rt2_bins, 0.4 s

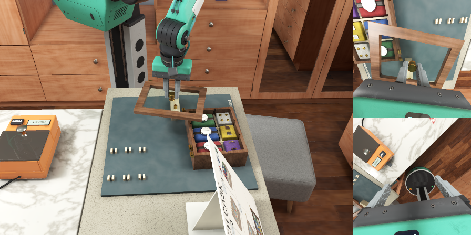R 575 60 347, 0 0 -100, 0 -100 0, 110. L 334 582 155, -1 -1 -100, 40 -92 1, 21. Base. Camera 1043 1043 796, -64 -40 -66, -54 84 1

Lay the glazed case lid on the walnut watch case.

0 128 128 128 128 128 128 0 125 160 128 129 128 220 255 128 128 128
